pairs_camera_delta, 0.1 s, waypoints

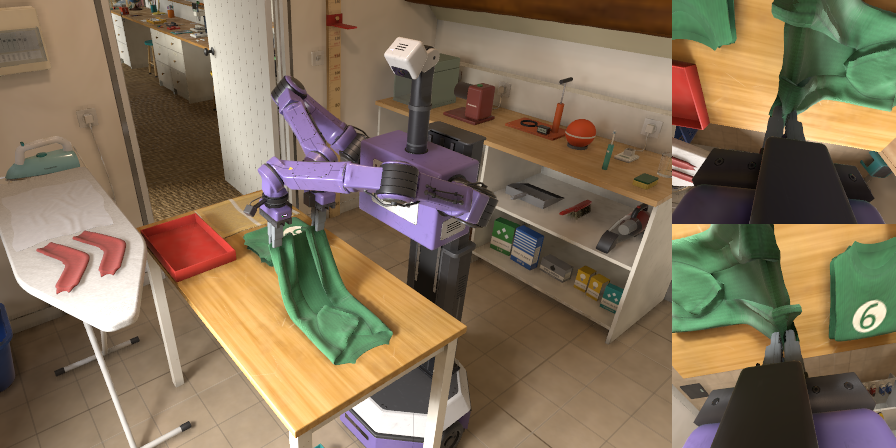R -54 3 1518, -6 86 50, -60 -43 67, 8. L -171 49 1440, -6 86 51, 60 44 -67, 8. Base. Camera 1763, 0 -86 -50

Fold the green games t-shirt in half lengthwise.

R: position x=+17 y=+9 z=-22 rotation rx=-1.8 ry=+0.3 rz=-0.6 grip=-1 | L: position x=+18 y=+10 z=-23 rotation rx=-1.8 ry=+0.6 rz=-1.5 grip=-1 | base forward=+0 left=+0 turn_left=+0.0
